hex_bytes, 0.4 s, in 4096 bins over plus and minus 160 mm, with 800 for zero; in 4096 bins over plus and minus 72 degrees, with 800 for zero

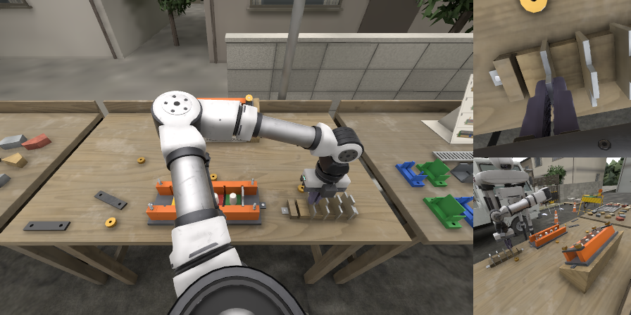R 239 500 314, -1 100 -1, 100 1 0, 5. Base. Head 0 45. Camera 572, 0 71 71, 100 0 0

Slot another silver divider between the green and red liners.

82164A5C6800800800FF3800800800800800
